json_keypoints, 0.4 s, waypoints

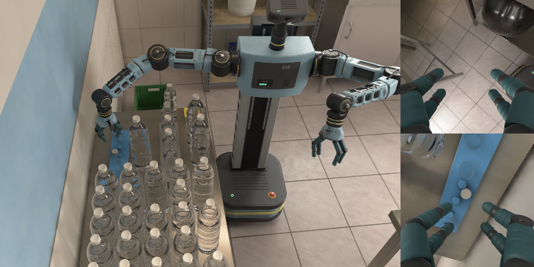R 209 -750 134, 0 -1 -100, 48 -88 1, 44, tips 18 -30 131, 19 30 131, -19 30 131, -19 -30 131. L 485 159 294, 41 -7 -91, -70 -66 -27, 71, tips 19 43 131, 19 -44 131, -19 -44 131, -19 44 131. Base. Camera 1386 -366 1371, -69 2 -72, 2 100 1
{"right": {"points": [208.0, -749.7, 253.6, 193.3, -722.5, 133.4, 223.9, -778.4, 133.9], "thumb": [18.3, -29.8, 130.7], "index": [18.6, 30.2, 130.9], "middle": [-18.6, 29.8, 131.1], "ring": [-18.6, -29.9, 130.9]}, "left": {"points": [435.8, 167.6, 403.0, 453.5, 129.5, 281.8, 517.3, 188.9, 306.3], "thumb": [18.6, 43.1, 130.9], "index": [18.6, -43.6, 131.2], "middle": [-18.6, -43.6, 131.0], "ring": [-18.6, 43.7, 131.1]}, "base": [0.0, 0.0, 0.000]}

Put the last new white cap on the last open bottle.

{"right": {"points": [199.0, -755.8, 197.3, 180.8, -729.5, 77.3, 217.3, -782.0, 77.3], "index": [18.6, 30.3, 131.2], "middle": [-18.6, 30.1, 131.1], "ring": [-18.6, -30.0, 130.8]}, "left": {"points": [435.9, 167.4, 402.8, 453.8, 129.5, 281.6, 517.2, 188.6, 306.0], "thumb": [18.6, 42.9, 130.9], "index": [18.6, -43.3, 131.2], "middle": [-18.6, -43.2, 131.0], "ring": [-18.6, 43.5, 131.0]}}
